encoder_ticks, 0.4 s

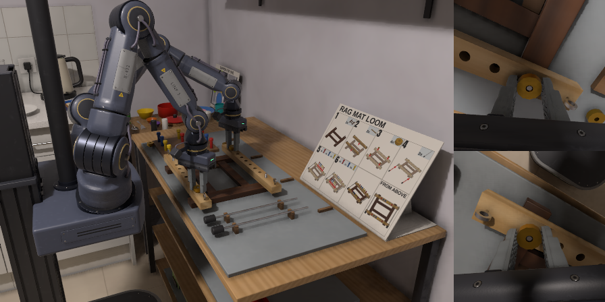R joints -57 41 -50 129 23 29 138, 335 -133 72, 0 0 -100, -56 83 0, 29. L joints 4 56 21 74 -43 63 -128, 575 137 71, 0 0 -100, -33 94 0, 28. Torso joints 514. Base. Camera -19 -1185 645, 37 85 -38, 92 -40 -1
1404,2514,1478,3512,2309,2377,3621,29,2094,2682,2287,2893,1563,2765,590,28,514,0,0,2048

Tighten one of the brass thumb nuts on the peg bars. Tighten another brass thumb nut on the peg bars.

1403,2516,1477,3513,2312,2377,3626,40,2096,2680,2288,2900,1561,2757,587,40,514,0,0,2048
